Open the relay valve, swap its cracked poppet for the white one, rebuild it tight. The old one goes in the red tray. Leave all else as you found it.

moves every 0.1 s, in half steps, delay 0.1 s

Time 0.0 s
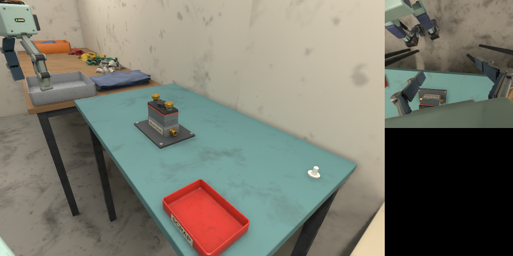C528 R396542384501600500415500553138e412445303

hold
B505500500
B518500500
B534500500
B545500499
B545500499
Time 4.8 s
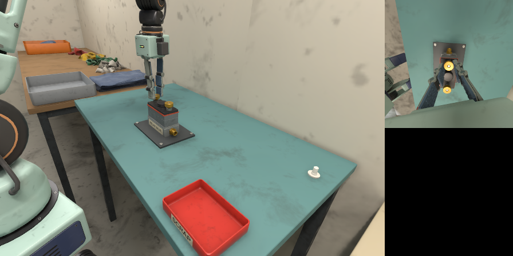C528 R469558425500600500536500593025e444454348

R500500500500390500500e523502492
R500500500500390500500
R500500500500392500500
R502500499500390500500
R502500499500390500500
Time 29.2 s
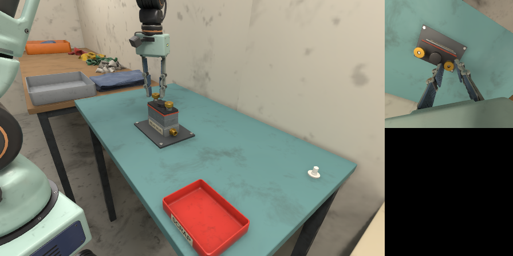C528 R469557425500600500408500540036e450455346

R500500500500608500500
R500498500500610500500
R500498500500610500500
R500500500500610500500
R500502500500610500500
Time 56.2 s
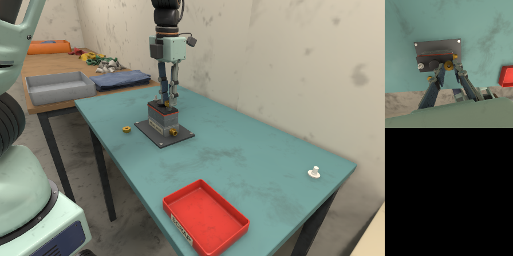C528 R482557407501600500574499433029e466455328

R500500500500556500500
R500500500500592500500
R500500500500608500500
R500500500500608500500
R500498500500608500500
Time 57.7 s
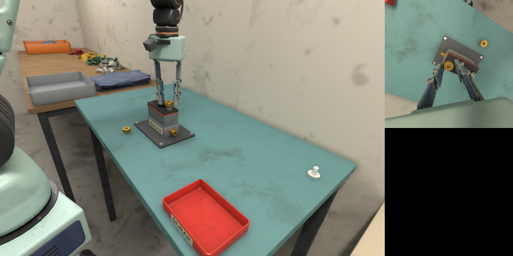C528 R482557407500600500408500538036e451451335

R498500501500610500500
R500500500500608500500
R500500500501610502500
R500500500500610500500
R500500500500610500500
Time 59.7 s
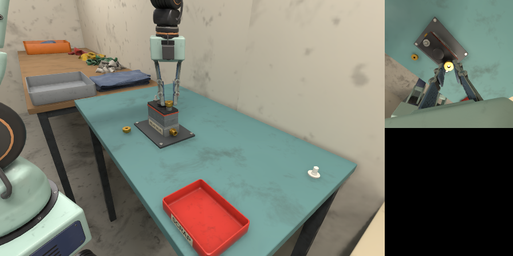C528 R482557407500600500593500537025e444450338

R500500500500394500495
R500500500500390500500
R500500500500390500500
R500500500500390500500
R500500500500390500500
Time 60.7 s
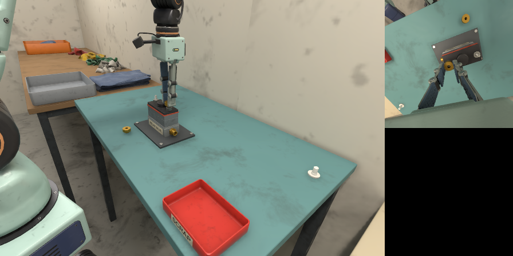C528 R482557407500600500429500571025e449451336

R500500500500390500500e518502491
R500500500500390500500
R500500500500390500500
R500500500500390500500
R500500500500390500500
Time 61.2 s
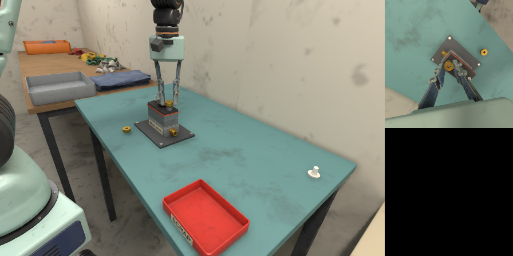C528 R482557407500600499403500475025e453451334

R500500500500390500500
R500500500500390500500
R500500500500390500500
R500500500500390500500e525506487
R500500500500392500500
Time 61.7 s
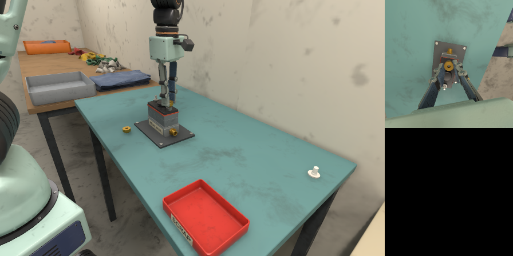C528 R482557407501600500474500403025e458452331

R500500500501392502500
R499500498500388500500
R499500498500390500500
R499500498500398500500
R499498498500436500500
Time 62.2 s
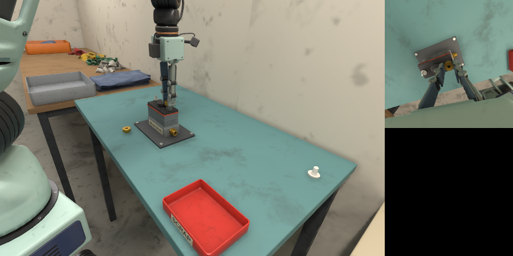C528 R482557407501600500568499427025e465454328

R499500498498478501500
hold
hold
R499500498500510500510
R499500498500524500500
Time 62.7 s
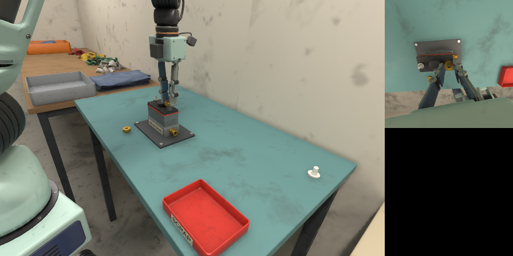C528 R482557407501600500574499433026e465455328

R500500500500558500500
R501498502500592500500
R500498500500606500500
R500500500500610500500
R500500500500612500500
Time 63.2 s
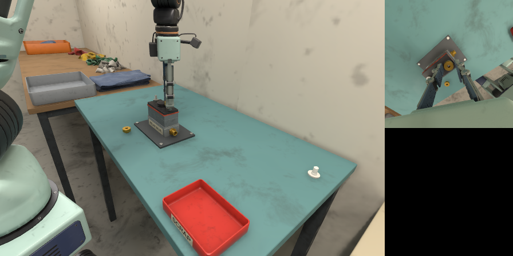C528 R482557407501600500502500400036e459453330

R500500500500610500500
R500500500500608500500
R500500500500610500500
R500500500500610500500
R500500500500610500500
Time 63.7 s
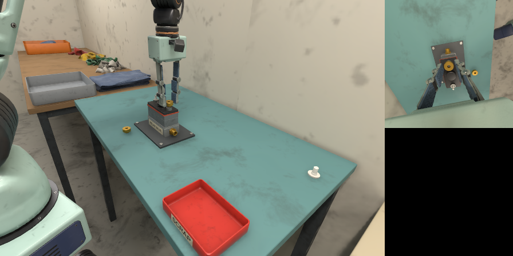C528 R482557407500600500415500448036e454451333

R500500500500610500500e491498505
R500500500500608500500
R500500500500610500500
R498500501500612500500
R500500500500610500500
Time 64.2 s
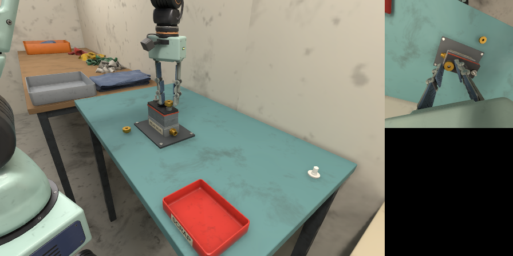C528 R482557407500600500412500548036e450451335

R502500499500610500500
R501500502500610500500
R499500503500610500500
R500500500500610500500
R500500500500610500500
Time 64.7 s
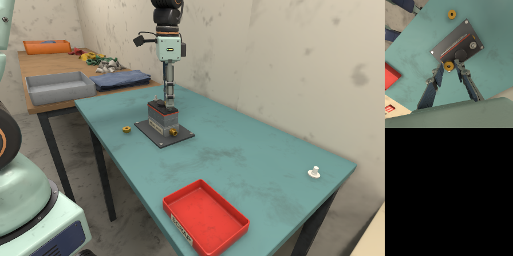C528 R482557407500600500498500600036e447450337

R500500500500608500500
R500500500500610500500
R499500498500610500500
R500500500500610500500e496498500
R500500500500610500500
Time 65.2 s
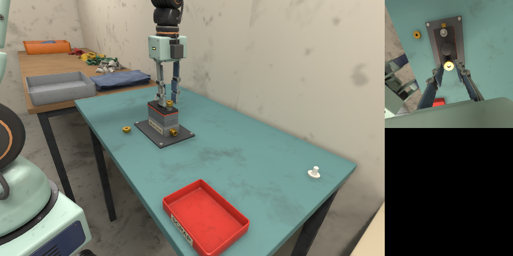C528 R482557407500600500585500553036e444450338

R502500499500602500500
R498500501500564500500
R500500500500524500500
R500500500
hold
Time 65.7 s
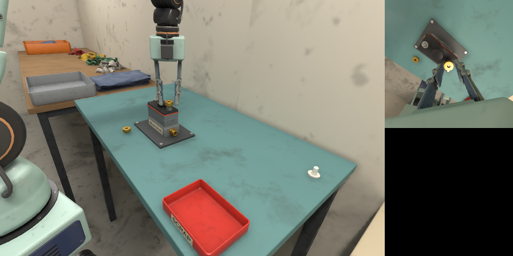C528 R482557407499600500600500505036e443450339

R500500500500498500486
R500500500500490500500
R500500500500476500500
R500500500499442498500
R500500500500408500500
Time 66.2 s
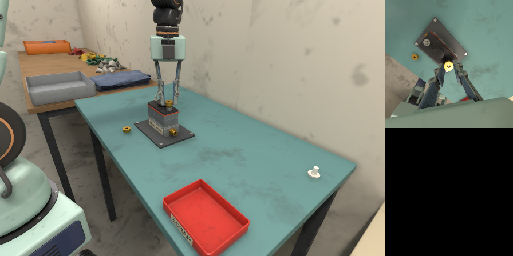C528 R482557407500600500596500528026e444450338

R500500500500394500500
R500500500500390500495
R500500500500392500500
R500500500500390500500
R500500500500390500500
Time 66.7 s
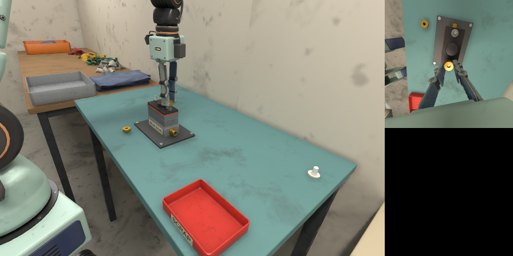C528 R482557407500600500526500597025e446450337

R500500500500390500500
R500500500500390500500
R500500500500390500500
R500500500500390500500
R500500500500390500500e518502491
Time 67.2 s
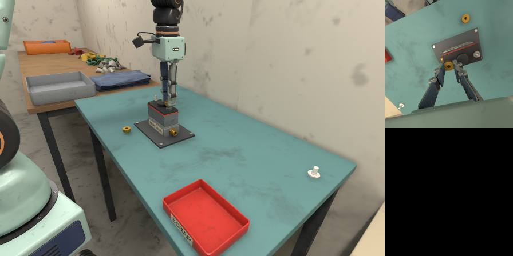C528 R482557407500600500430500571025e449450336

R500500500500390500500
R500500500500390500500
R500500500500390500500
R500500500500390500500
R500500500500390500500
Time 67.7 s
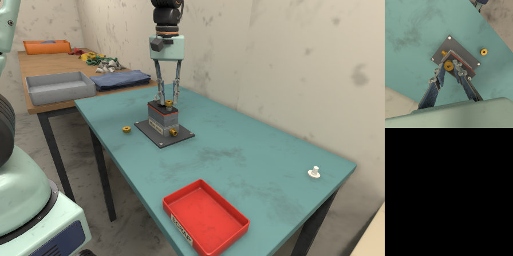C528 R482557407500600500403500475025e453451333

R500500500500390500500
R500500500500390500500
R499500498500390500500
R499498498500390500500e523506488
R500498500500390500500
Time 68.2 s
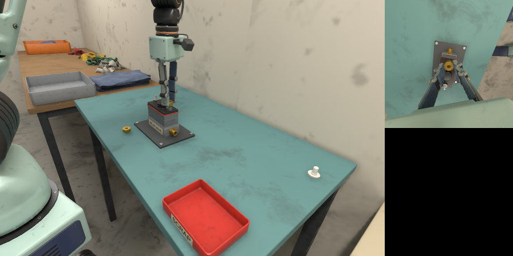C528 R482557407501600500483500401025e458452331

R500496500500390500500
R500496500500390500500
R500496500500390500500
R500498500500396500500
R500498500500438500500
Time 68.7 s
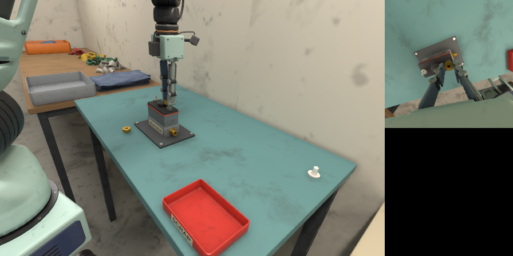C528 R482556407501600500569499428025e464454328

R500500500500480500500
hold
hold
R500490500
R497480499500506500500
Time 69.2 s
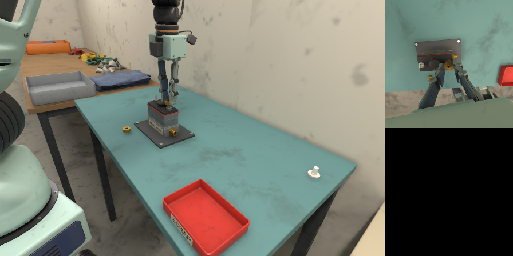C528 R482555407501600500575499434025e464454328

R488474486500534500500
R476476472500568500500
R468484465500588500500
R463494461498598501500
R462498459498600501500
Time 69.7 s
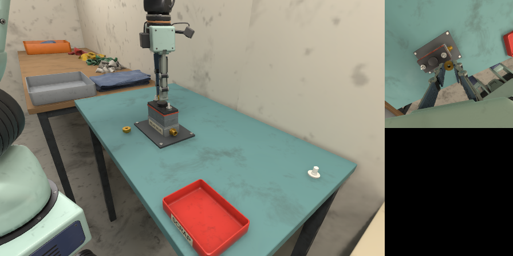C528 R474551399501600500512500401025e450448323

R462500459500600500500
R463508461500600500500
R467518463498600501500
R473532471499602503500
R480544479501600502500
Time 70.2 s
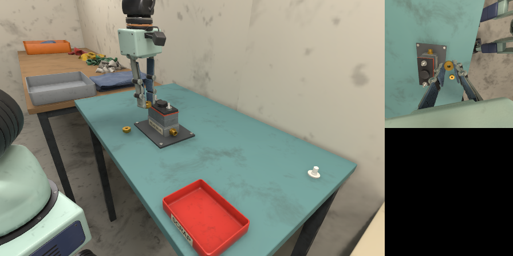C528 R466556389501600500426500433025e435444319

R485550485500602500500
R489552488498602501500
R493554490500600500500
R495554491500602500500e533506514
R495554496500602500500
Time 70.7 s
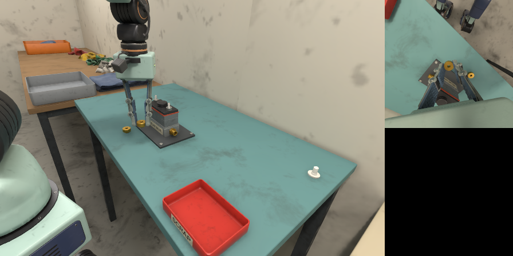C528 R463569387501600499401501513025e440445322

R497554499500602500500
R497554499500594500500
R499552498502584499500
R499542498502550499500
R500530500500518500500
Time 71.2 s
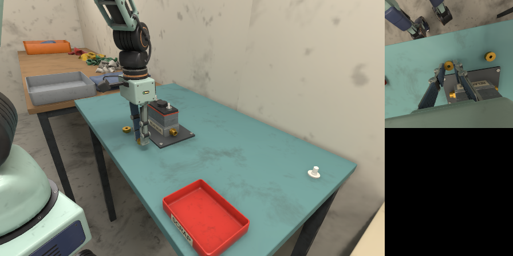C528 R463584386500600500438500579025e448448330

R500516500
hold
hold
R500500500
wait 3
R500500500500500500540
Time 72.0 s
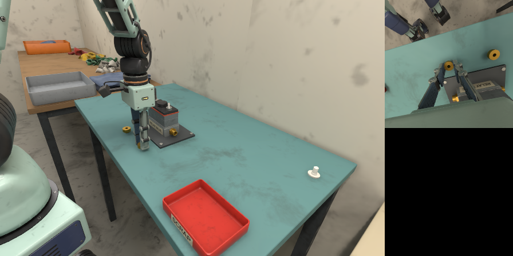C528 R463585386500600499439500579025e449449331

R500500500500500500540
R500500500500500500540
R500500500500500500540
R500500500500500500540
R500500500500500500540
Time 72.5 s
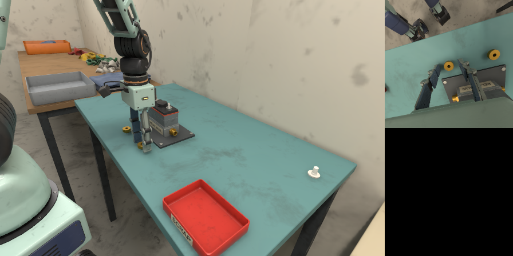C528 R463585386500600499439501579071e449449331

R500500500500500500540
R500500500500500500540
R500500500500500500529
hold
hold
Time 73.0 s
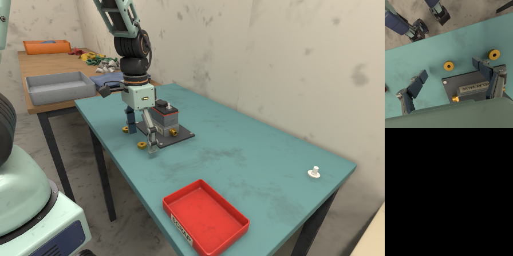C528 R463585386500600499439501579128e449449331

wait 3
R500494500
R500484500
R500466500
R500442500
R501420502
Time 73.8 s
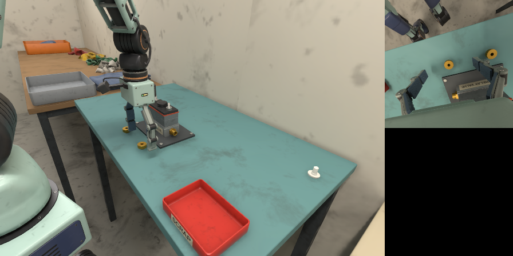C528 R463579386500600499439501579128e444447326

R501406506
R507406517
R513418534
R523442551
R532472573
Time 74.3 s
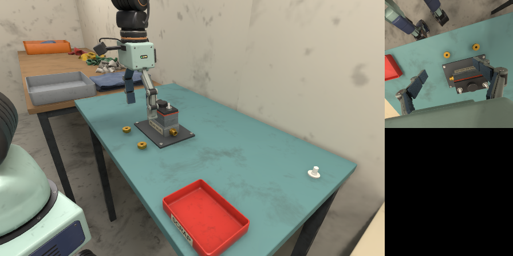C528 R465556392501600500439501579128e437445322

R538496588
R539512590
R533530578
R523558556
R514576531e543530538
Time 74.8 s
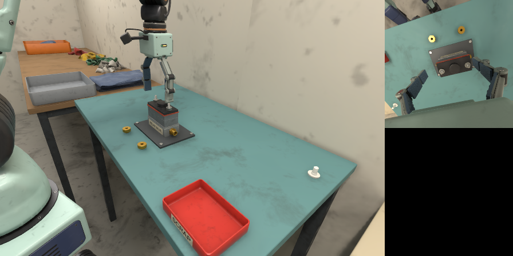C528 R474558413500600499439501579128e455453339

R507568512
R501550502
R499532498
R499520498
hold
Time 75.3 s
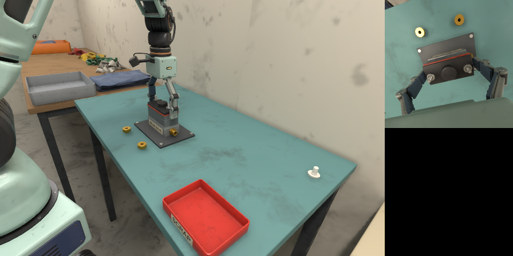C528 R475572416500600499439501579128e460457343

hold
hold
R500500500500500500478
hold
hold
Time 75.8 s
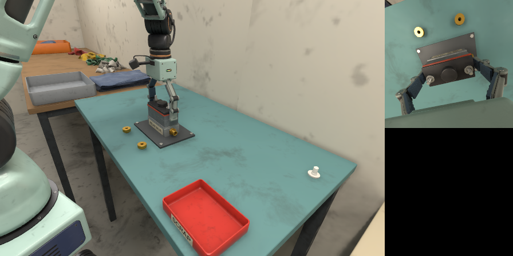C528 R475573416500600500439500579122e460457343

hold
hold
hold
hold
hold
R500482500
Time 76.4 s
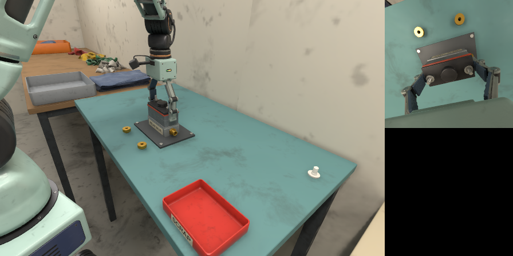C528 R475573416500600500439500579115e460457343

R500464500
R500448500
R500442500
R500442500
R501446502
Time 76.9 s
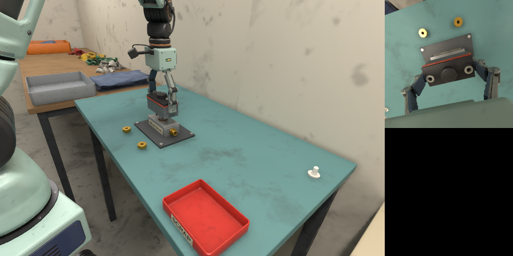C528 R475562416500600500439500579115e456454339

R500448500
R498446501
R490450512
R482456526
R465472544
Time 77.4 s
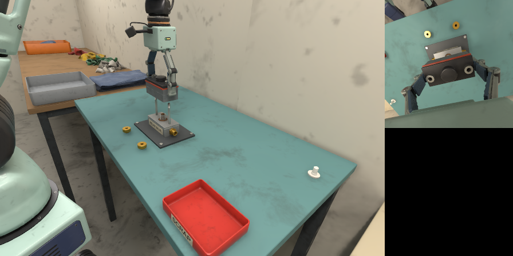C528 R473548419500600499439501579115e453453338

R452484559
R445494568e509522547
R445496570
R446498569
R446502569
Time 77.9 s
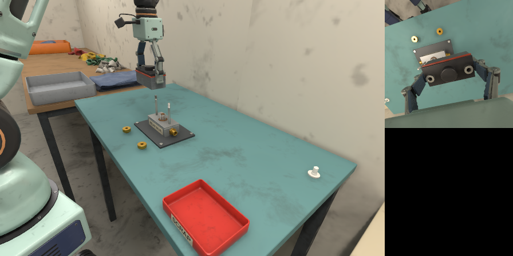C528 R461546435500600499439501579115e455459352

R446516565
R454534559
R464556547
R472570533
R482578521
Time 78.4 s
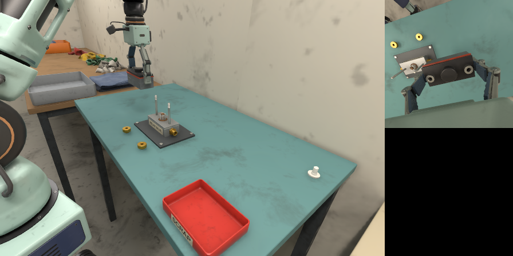C528 R449556451500600499439501579115e453469367

R489580513
R495582507e512530523
R497578504
R498560501
R499540498
